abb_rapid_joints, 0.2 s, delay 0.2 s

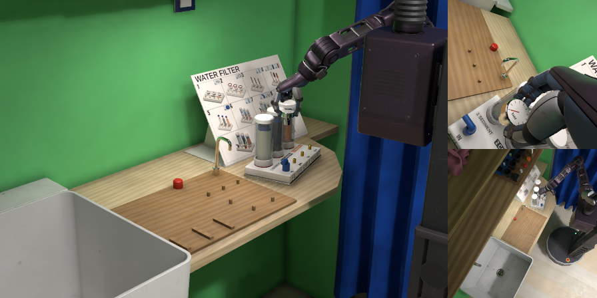R joints 110 66 -124 131 55 -44 52, 434 -170 208, 1 1 -100, 88 47 1, 32, tips 12 14 105, 20 58 106, 5 58 105, -9 36 47, -18 35 43. Torso joints 720. Base. Camera -405 1247 733, 56 -75 -36, -80 -60 0
MoveAbsJ [109.6,65.7,-124.4,130.7,55.1,-44.5,52.0], vmax, fine, tool0;
g_MoveTo 31.7;
Set_thumb [12.3,14.1,104.7];
Set_index [20.4,58.5,105.5];
Set_middle [5.2,58.2,105.3];
Set_ring [-8.8,35.6,46.9];
Set_little [-18.2,34.8,42.9];
Set_torso [720.3];
Set_base [0.0,0.0,0.0];

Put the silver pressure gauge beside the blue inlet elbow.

MoveAbsJ [94.6,72.1,-123.1,122.1,49.2,-32.7,40.1], vmax, fine, tool0;
g_MoveTo 17.0;
Set_thumb [13.4,29.0,101.7];
Set_index [19.3,50.8,103.6];
Set_middle [5.1,52.6,103.4];
Set_ring [-8.9,35.9,46.5];
Set_little [-17.8,34.8,42.9];
